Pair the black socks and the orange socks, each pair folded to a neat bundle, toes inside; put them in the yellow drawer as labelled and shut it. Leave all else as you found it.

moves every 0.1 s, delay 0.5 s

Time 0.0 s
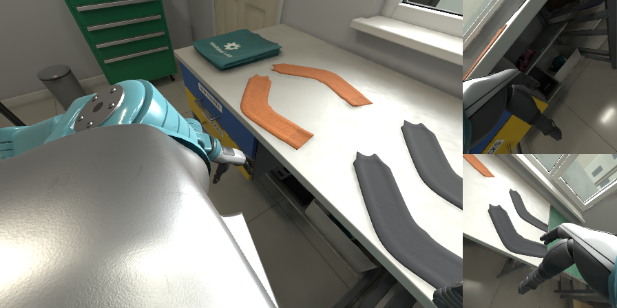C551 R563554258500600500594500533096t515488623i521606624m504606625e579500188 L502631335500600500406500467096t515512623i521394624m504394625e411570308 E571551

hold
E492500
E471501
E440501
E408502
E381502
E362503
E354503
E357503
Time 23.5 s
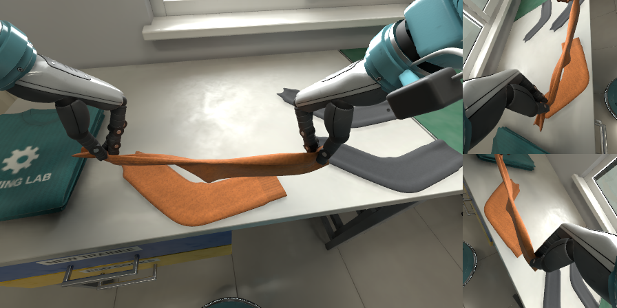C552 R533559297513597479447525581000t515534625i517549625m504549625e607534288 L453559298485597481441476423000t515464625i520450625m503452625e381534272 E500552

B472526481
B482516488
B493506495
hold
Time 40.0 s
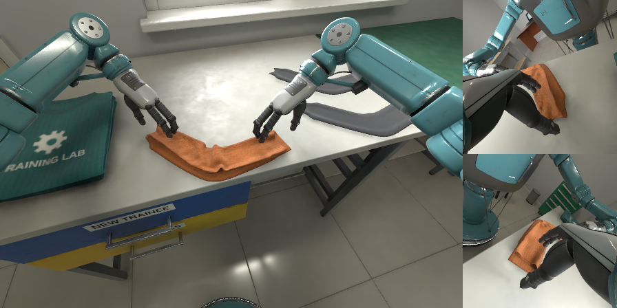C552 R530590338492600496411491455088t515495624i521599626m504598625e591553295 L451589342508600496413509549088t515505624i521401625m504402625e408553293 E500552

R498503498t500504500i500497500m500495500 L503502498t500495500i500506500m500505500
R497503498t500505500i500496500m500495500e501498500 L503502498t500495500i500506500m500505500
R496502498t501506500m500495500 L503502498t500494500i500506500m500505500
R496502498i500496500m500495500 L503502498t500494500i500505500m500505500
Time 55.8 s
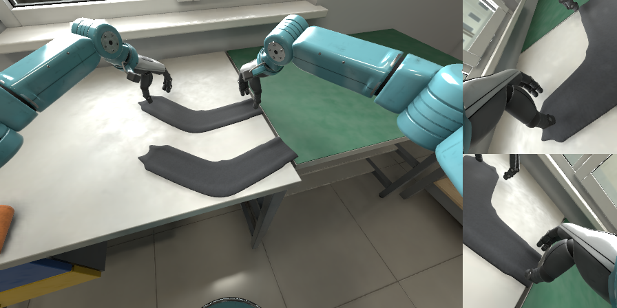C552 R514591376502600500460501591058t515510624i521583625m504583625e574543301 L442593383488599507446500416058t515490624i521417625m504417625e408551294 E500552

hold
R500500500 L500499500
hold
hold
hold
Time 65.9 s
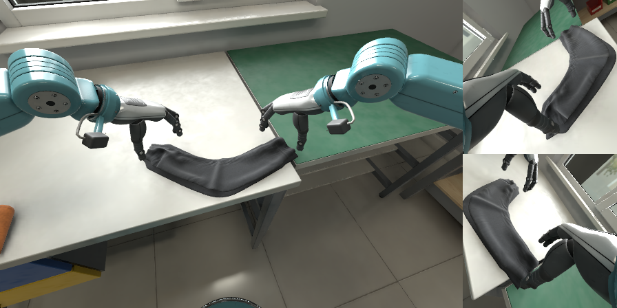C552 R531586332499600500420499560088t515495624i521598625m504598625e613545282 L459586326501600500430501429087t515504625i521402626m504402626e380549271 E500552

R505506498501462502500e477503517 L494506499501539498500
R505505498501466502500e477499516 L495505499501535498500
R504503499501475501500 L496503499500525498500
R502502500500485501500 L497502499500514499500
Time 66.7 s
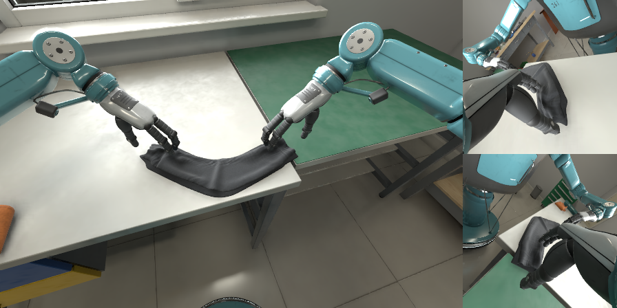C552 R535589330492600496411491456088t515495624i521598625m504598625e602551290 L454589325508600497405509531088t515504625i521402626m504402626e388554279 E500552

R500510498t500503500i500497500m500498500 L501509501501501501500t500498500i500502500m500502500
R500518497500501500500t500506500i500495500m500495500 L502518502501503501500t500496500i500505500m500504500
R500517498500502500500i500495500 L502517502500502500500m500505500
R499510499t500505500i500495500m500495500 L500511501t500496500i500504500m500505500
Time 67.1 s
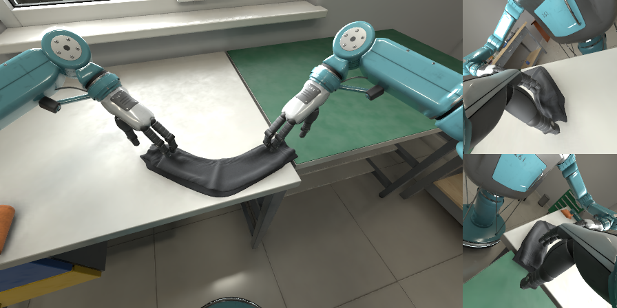C552 R536589330492600495415491449088t515495624i521598625m504598625e598551292 L453589325509600496408510539088t515504625i521402626m504402626e391554281 E500552

R498505498t500505500i500495500m500495500 L501505499t500497500i500504500m500505500
R497502498t500505500i500495500m500495500 L503502498t500497500i500504500m500505500
R497502499t500506500i500495500m500495500 L504502498t500496500i500504500m500505500
R496502498i500495500m500495500 L503501498i500504500m500505500
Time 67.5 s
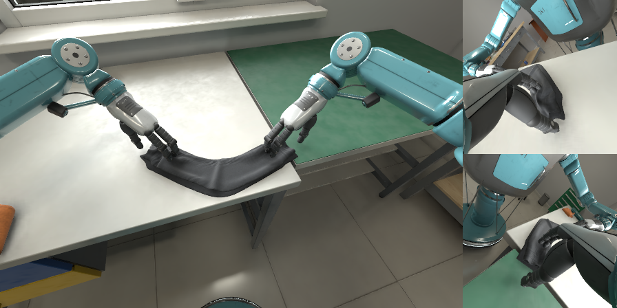C552 R536594330492600495414491450080t515499624i521594625m504595625e599553291 L453594325508600497409508541081t515502625i521406626m504405626e391555281 E500552

R495502498t500507500i500495500m500495500 L503501498t500495500i500504500m500505500
R495502498t500507500i500495500m500495500 L504502498t500495500i500504500m500505500
R496502497t500507501i500495500m500495500 L504502499t500495500i500505500m500505500
R496502497t500507501i500495500m500495500 L504502499t500495500i500505500m500505500
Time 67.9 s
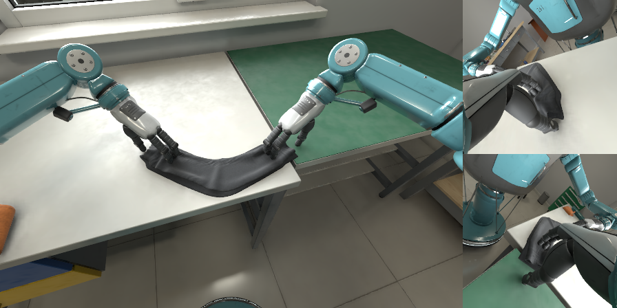C552 R535596329493600496414492450072t515501624i521588625m504589625e599554290 L454596325508600497409508541074t515500624i521410626m504411626e392557282 E500552

R496502498i500495500m500495500 L504502498t500494500i500505500m500505500
R495502498t501506500i500495500m500495500 L504502498t500494500i500505500m500505500
R495502497i500495500m500495500 L503502498t500494500i500505500m500506500
R496502497i500495500m500495500 L504502498t500494500i500505500m500506500
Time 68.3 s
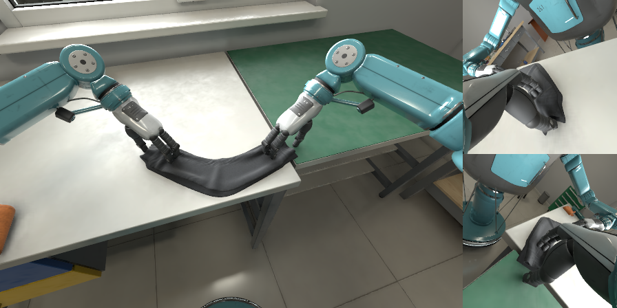C552 R534596329493600496414492450063t515504624i521582625m504583625e599554291 L455596325508600497409508541066t515497624i521415625m504417626e392557282 E500552

R496502498t500507500i500495500m500495500 L504502498t500494500i500505500m500506500
R496502498i500495500m500495500 L503502498t500494500i500505500m500506500
R496503498t500507500i500495500m500495500 L503502498t500494500i500506500m500506500
R496503498t500507500i500495500m500495500 L503502498t500494500i500506500m500506500
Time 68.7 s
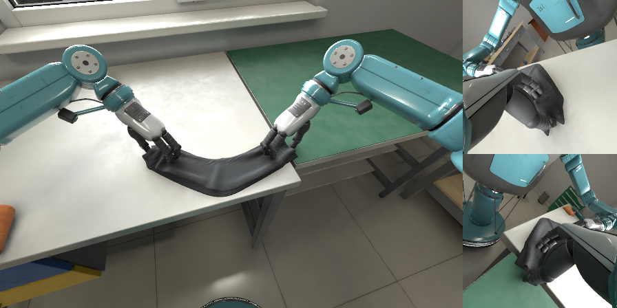C552 R532596328493600496414492450056t515505624i521576625m504577626e599554291 L457596324508600497409508541056t515493624i521422626m504423626e392557282 E500552

R496503498i500495500m500495500 L503502499t500494500i500506500m500506500
R496503497t501508500i500495500m500494500 L503502499t500494500i500506500m500506500
R496503497i500495500m500494500 L503503498t500494500i500506500m500506500e500498501
R496503498t501508500i500495500m500494500 L503503498t500495500i500506499m500506499
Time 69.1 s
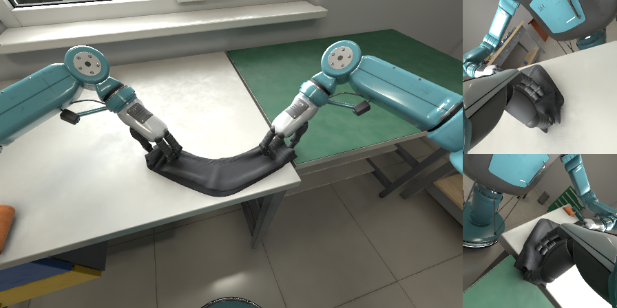C552 R531596327493600496414492450048t515507624i521569625m504570625e599555291 L458596323508600497409508541044t515488624i521428626m504430626e393557282 E500552

Rt500508500i500495500m500494500 Lt500494500i500506500m500506500
Rt500507500i500495500m500495500 Lt500494500i500505500m500505500
R500502500t500502500i500495500m500495500 Lt500494500i500505500m500505500
Ri500494500m500495500 Lt500494500i500506500m500506500
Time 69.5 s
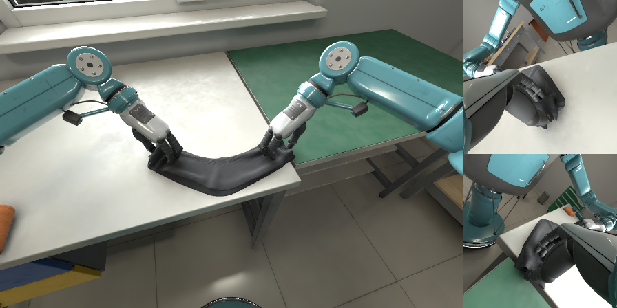C552 R529596326493600496414492450039t515509624i521563625m504564626e598555291 L460596323508600497409509541031t515482624i521436626m504437626e393558282 E500552

Ri500494500m500495500 Lt500494500i500506500m500505500
Ri500494499m500495500 Lt500493500i500507500m500506500
Ri500493498m500494499 Lt500493500i500507499m500506500
Rm500494499 L499503501t500493500i500506498m500502500
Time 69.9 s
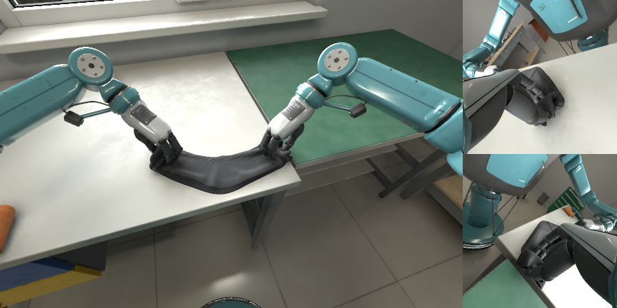C552 R529596326492600496414491450027t515514624i521557626m504557625e598555291 L461596322508600497409509541019t515477624i521442626m504444626e393557282 E500552

Rt500509500i500497499m500499499 L500503500t500492499m500500499
Rt501518498i499493497m500497498 L500502500t501492498i499504499m500503499
Rt501527495i498487495m501494497 L504494498499499500500t502483495i498510496m501507497
Rt502526493i498486493m501492496 L509483496499497500500t502475491i498516493m501510496
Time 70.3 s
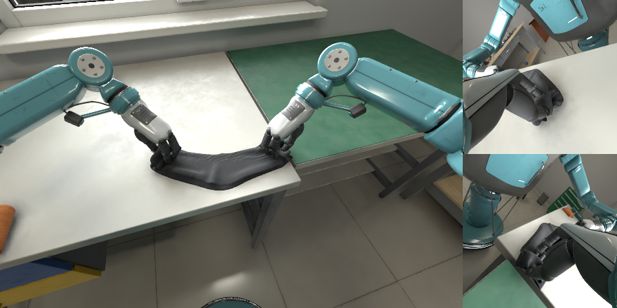C552 R528596326492600496414491450021t515515624i521550626m504552626e598555291 L461596322508600497409509541007t515471625i521448626m504450626e393557282 E500552

Rt501522494m501491497 L516475493500495500500t503473490i498517492m501510495
Rt501522493 L523473490501493501500i499517492
Rt501523493 L530477489501492504500
L534483488502490507500
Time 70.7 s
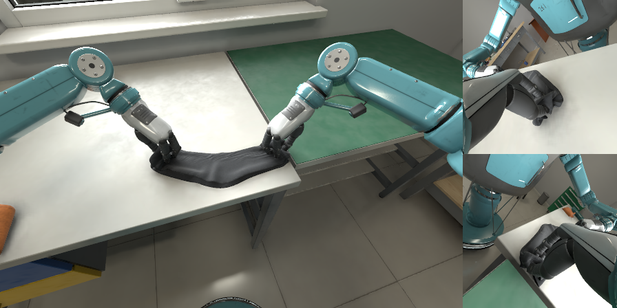C552 R529596326492600496414491450007t516525624i521545624m504549624e598555291 L461595322508600497409509541003t515469625i521450626m504451626e393557282 E500552

Rt501523493 L538493489503488511500e518484517
Rt501524493 L539503492503486515500e527482522
Re501497501 L536514495503486518500
L531522497503488518500
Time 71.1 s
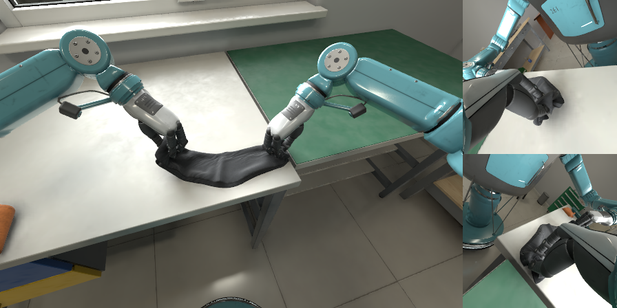C552 R528596326492600496414491450002t516527624i521544624m506545624e598555291 L469585319507600498406507533002t515468625i521451625m505452626e393554283 E500552

L522521499502492514500
L513516500501496509500
L506508500501499505500
hold
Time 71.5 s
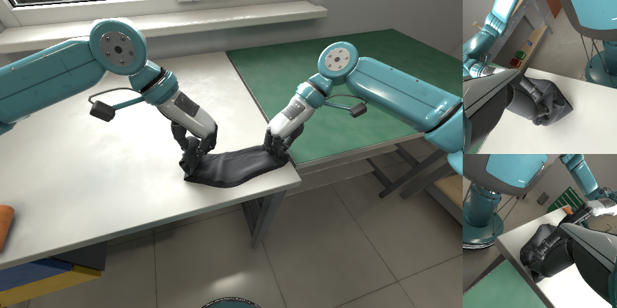C552 R528595326492600496414491450002t516528624i521545624m506545624e598555291 L484584314488599501402488516002t514468625i521451625m506452626e401547291 E500552

hold
hold
L501501500500500498500t503474490i498514493m499508495
L503502500500500497500t502485495i500502498m499498498
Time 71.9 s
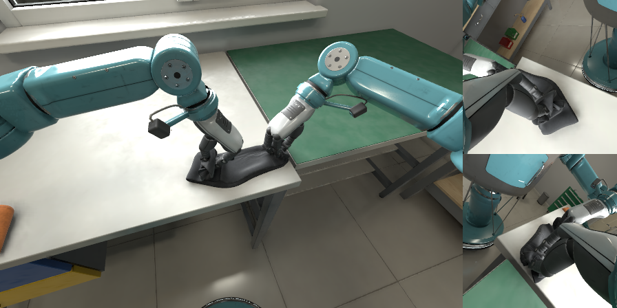C552 R528595326492600496414491450002t516528624i521545624m506546624e599554291 L492591314470595502405470506002t514469625i521452625m506452626e415545297 E500552

L506502501500500495500t501499499i500487501m499487500
L508501501499500494500t501506500i499487500m500484500
L510500501499500492500t501508500i499484500m500487499
L511499501499500491500m500491500
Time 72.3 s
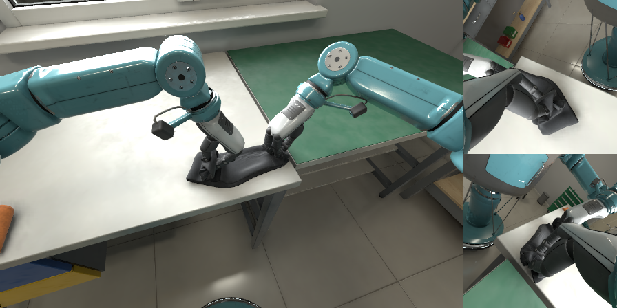C552 R528595326492600496414491450002t516528624i521545624m506546624e599554291 L492591314469595502405469506002t514469625i521452625m505452626e416545298 E500552

L511497501500500491500t500502500i500494500m500496500
L510493501500500492500i500499500
L505483500500500494500
L495473500500498497500
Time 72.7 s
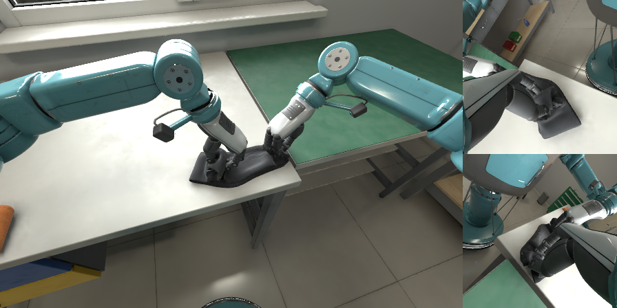C552 R528595326492600496414491450002t516528624i521545624m506546624e599554291 L495592314476597501403476506016t515470624i522440625m504438625e415547297 E500552

L476470501500492499500
L458474502500485499500e460485482
L444484504501479498500e447490470
R500501499 L436494504501475497500e443496460
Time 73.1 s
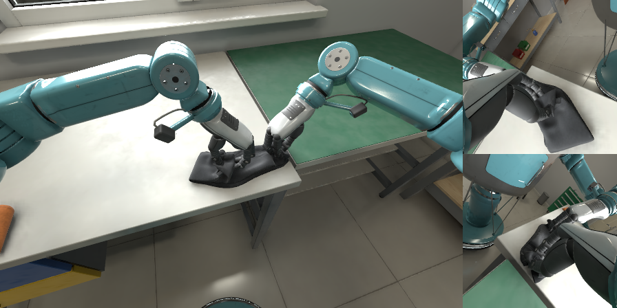C552 R528595326492600496414491450002t516528624i521545624m506546624e599554291 L500590314489599501401489506027t515474624i521432625m504433625e414549297 E500552

R496492497499501500500 L433499504500473497500e444499453
R491480495499503500500 L432500504500473498500e450498448
R485470493500505500500 L432499504501473498500e458496445
R480467490500506500500 L434498504501473498500e464494444
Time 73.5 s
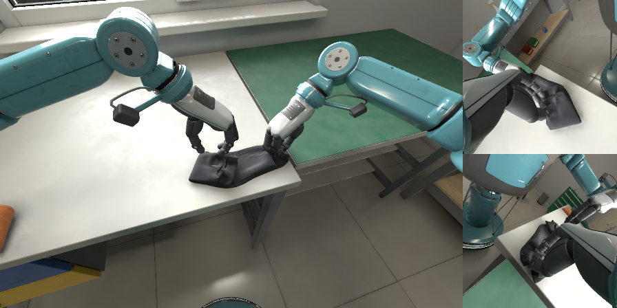C552 R528596326492600496414491450002t516528624i521545624m506546624e599554291 L487578315491600500401491491026t515474624i521432625m504433625e405545293 E500552

R472471487500507498500 L439500503501476498500
R467477487501508496500 L447500504501479498500
R463483487503510494500 L461500502501484499500
R461488487503511493500 L474500501500490500500
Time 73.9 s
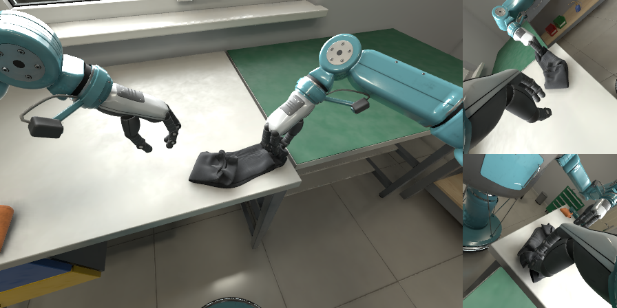C552 R526590324492600496412491453002t516528624i521545624m506546625e599553291 L459577316496600499412496453026t515474624i521432625m504433625e382543273 E500552

R459498490503514489500 L488500501500495500500
R459508494504516484500
R463519496504514482500e455480513 L500500500
R470525497503511484500e455487510
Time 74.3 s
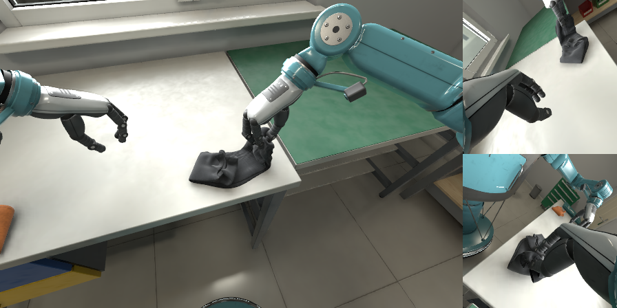C552 R514579319496600498407495463002t516528624i521545624m506546625e596546294 L435577318500600500433500426026t515474624i521432625m504433625e369541251 E500552

R480523499502507488500e467496505
R489517499501503493500e479500503
R495509499501501497500t502524492
R499503500
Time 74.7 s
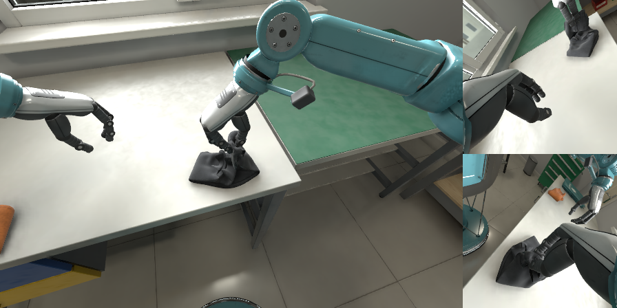C552 R497579315515599502403515482002t516528624i521545624m506546625e583539299 L430577318500600500438500422026t515474624i521432625m504433625e368540246 E500552

hold
hold
hold
hold
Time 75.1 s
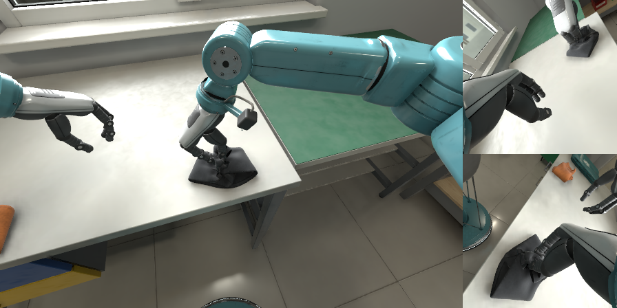C552 R490588314531595503405531491002t516528624i521545624m506546625e568535302 L430577318500600500438500422026t515474624i521432625m504433625e368540246 E500552

R501500496
R502500493
R502500495
hold
hold
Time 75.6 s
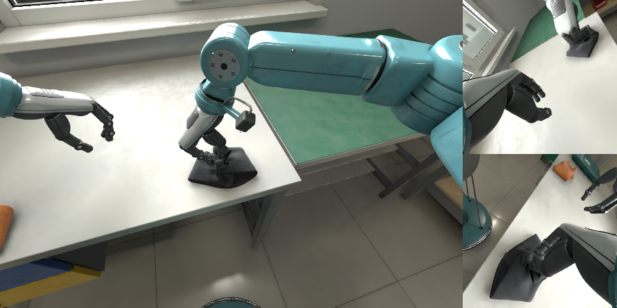C552 R490588314531595503405531492002t516528624i521545624m506546625e567535302 L430577318500600500438500422026t515474624i521432625m504433625e368540246 E500552

hold
R497501500 Lt500502500i500498500m500498500
R494501499t501518495i499494497m499498498 Lt500508500i500492500m500492500
R489501499t500507498i500510501m498511500 Lt500513500i500487500m500487500
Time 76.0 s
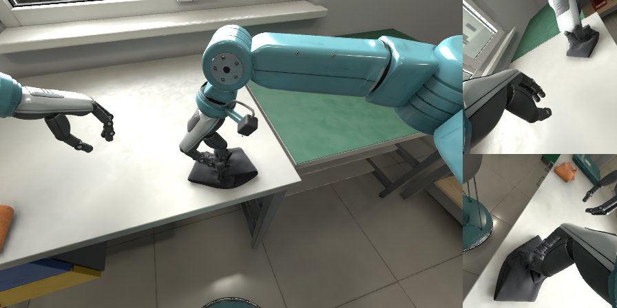C552 R491588312531595503405531492002t516528624i521545624m506546625e569535302 L430577318500600500438500422026t515474624i521432625m504433625e368540246 E500552

R485501498t500498500i500519502m499519501 Lt500513500i500487500m500487500
R481501498t499494500i500522501m499520500 Li500492500
R479499498t499492501i499517500m499514500
R479497498t500496501i500508500
R481494498t500499500i500502500m500502500
R487485499
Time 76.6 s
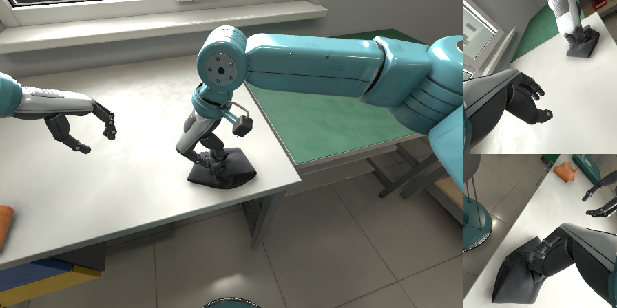C552 R488588312531595503405531492004t516530624i522548624m505549625e566535302 L430577318500600500438500422041t515481625i521425625m504425625e368540246 E500552

R496476500500501501500
R516473503501508504500e524483499
R536476505502515507500
R551484507502520509500
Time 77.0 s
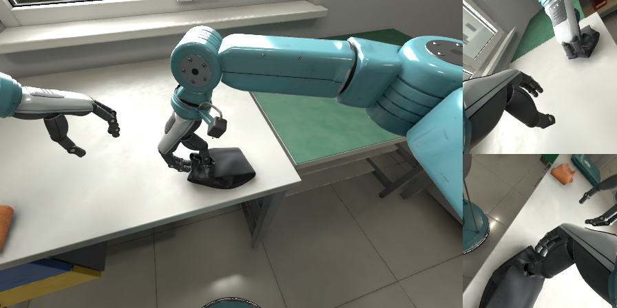C552 R480588311531595503405531492031t515524624i521570625m504569625e558535302 L430577318500600500438500422057t515489625i521417625m504417625e368540246 E500552

R557492508502522510500
R560495509502523510500
R560495508502522510500e571505472
R555496507502521510500e562504468
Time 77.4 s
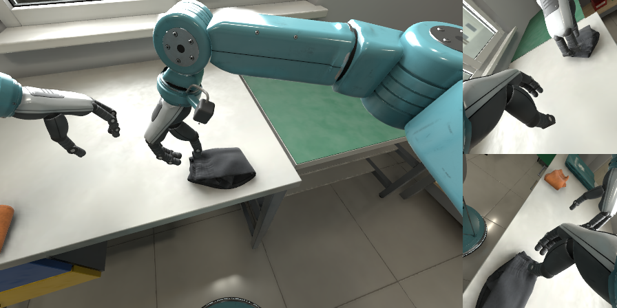C552 R479579312529596502404529496031t515524624i521570625m504570625e559531302 L430577318500600500438500422057t515489625i521417625m504417625e368540246 E500552

R548497507502518508500
R537497505501514506500
R525498503501509504500
R512500502500505501500
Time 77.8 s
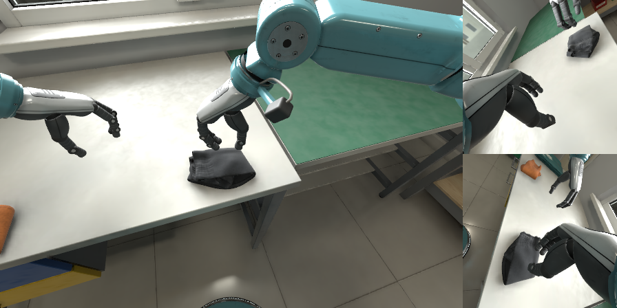C552 R502574315515599499405514527031t515524624i521570625m504570625e588531297 L430577318500600500438500422057t515489625i521417625m504417625e368540246 E500552

hold
hold
R500500500
R499500500500501500500t500497500i500503500m500503500 L500500500
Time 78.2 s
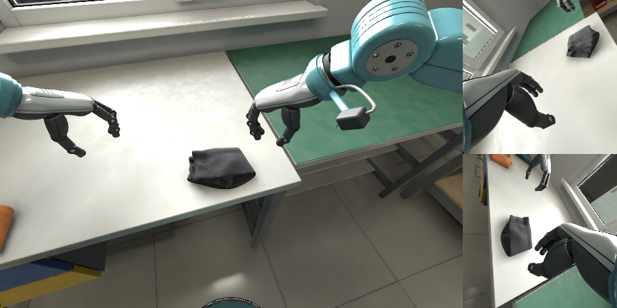C552 R521573318501600500414501552031t515524624i521570625m504570625e610533284 L430577318500600500438500422057t515489625i521417625m504417625e368540246 E500552

R490503498500510500500t500491500i500509500m500509500
R479506496500520500500t500486500i500514500m500514500
R471508496500526500500t500483500i500516500m500516500
R468509496501530500500t500482500i500517500m500517500
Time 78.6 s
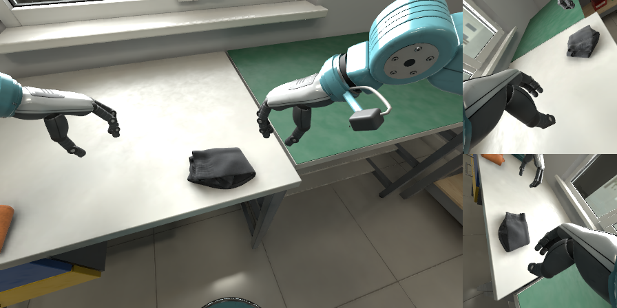C552 R525573318500600500417500556031t515524624i521570625m504570625e613534282 L430577318500600500438500422057t515489625i521417625m504417625e368540246 E500552

R467511495501532500500t500482500i500517500m500517500
R467511495500531501500t501486500i500513500m500517500e447495526
R468513495500524501500t501489498
R470514495500517500500i500505499
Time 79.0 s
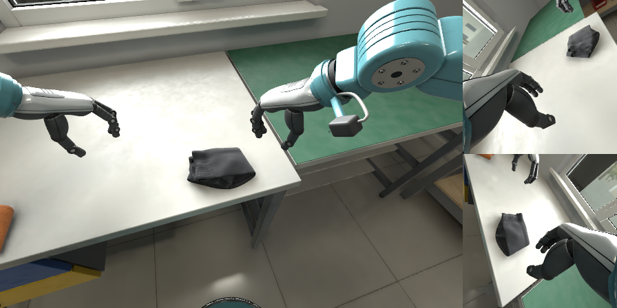C552 R520574317500600499426501567047t515516624i521579625m504579625e609533285 L430577318500600500438500422057t515489625i521417625m504417625e368540246 E500552

R476513496500511500500t500497499
R484510497500506500500
R493505498500503500500
hold
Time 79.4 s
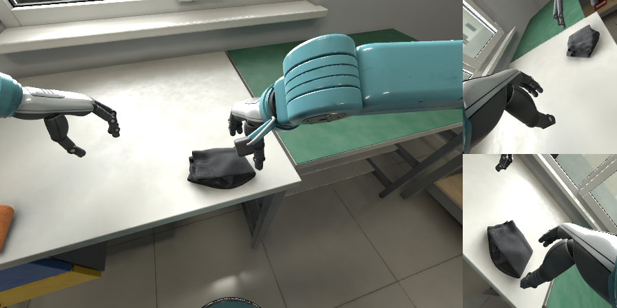C552 R507578315500600500462500592092t515493624i521601625m504601625e590531296 L430577318500600500438500422057t515489625i521417625m504417625e368540246 E500552

R500500500
hold
hold
hold
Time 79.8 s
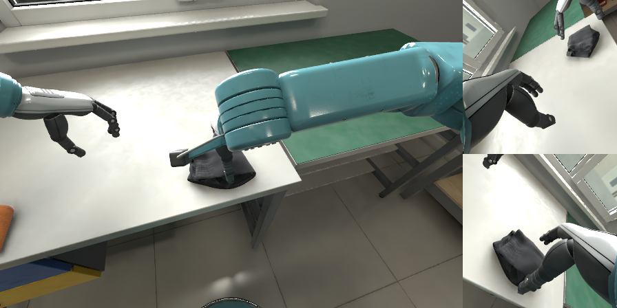C552 R496583314500600500479500598096t515488623i521605625m504606625e574533301 L430577318500600500438500422057t515489625i521417625m504417625e368540246 E500552

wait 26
R500508500
R500517500
R500521500
R500522500
R500519500e499508500
R500516500
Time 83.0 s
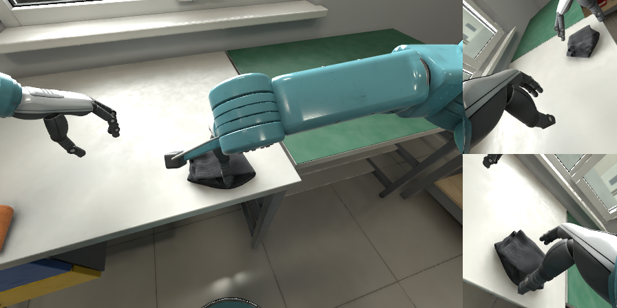C552 R496584313500600500480500598096t515488623i521605625m504606625e573533301 L430577318500600500438500422057t515489625i521417625m504417625e368540246 E500552

R500508500
hold
hold
hold
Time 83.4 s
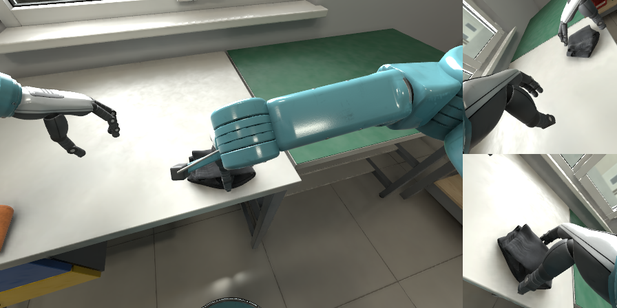C552 R496592313500600500480500598096t515488623i521605625m504606625e573538302 L430577318500600500438500422057t515489625i521417625m504417625e368540246 E500552

Rt500507502i500498501m500498500
Rt500510502i500495501m500495500
Rm500495500
Rt500505500i500495500m500495500
R500501500t500503500i500496500m500495500
Rt500503500i500496500m500495500
